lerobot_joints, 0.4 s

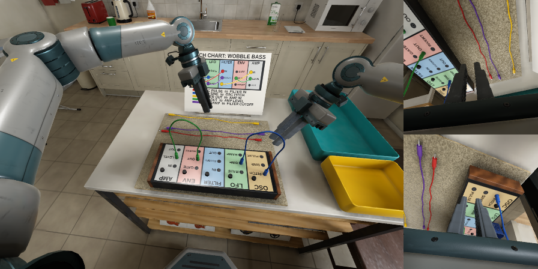R joints 97 57 -96 113 -65 72 -49, 519 -213 146, -12 43 -89, -98 -20 4, 18. L joints 98 26 -92 87 -65 78 -47, 626 32 183, -15 -35 -92, 96 -28 -5, 16. Torso joints 689. Base. Head 6 47. Camera 136 6 564, 67 7 -74, 10 -100 0
{"right_j1.pos": 97.4, "right_j2.pos": 57.3, "right_j3.pos": -95.8, "right_j4.pos": 113.1, "right_j5.pos": -65.3, "right_j6.pos": 72.0, "right_j7.pos": -48.9, "right_grip.pos": 14, "left_j1.pos": 98.3, "left_j2.pos": 26.2, "left_j3.pos": -92.5, "left_j4.pos": 86.5, "left_j5.pos": -64.5, "left_j6.pos": 78.2, "left_j7.pos": -47.0, "left_grip.pos": 13, "t1.pos": 689.4, "forward.pos": 0.0, "left.pos": 0.0, "turn_left.pos": 0.0, "pan.pos": 5.5, "tilt.pos": 47.2}

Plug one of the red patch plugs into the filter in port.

{"right_j1.pos": 100.0, "right_j2.pos": 50.9, "right_j3.pos": -97.8, "right_j4.pos": 107.7, "right_j5.pos": -70.0, "right_j6.pos": 75.4, "right_j7.pos": -43.1, "right_grip.pos": 14, "left_j1.pos": 105.2, "left_j2.pos": 26.6, "left_j3.pos": -100.8, "left_j4.pos": 86.7, "left_j5.pos": -71.6, "left_j6.pos": 87.6, "left_j7.pos": -43.6, "left_grip.pos": 13, "t1.pos": 689.2, "forward.pos": 0.0, "left.pos": 0.0, "turn_left.pos": 0.0, "pan.pos": 5.5, "tilt.pos": 47.2}
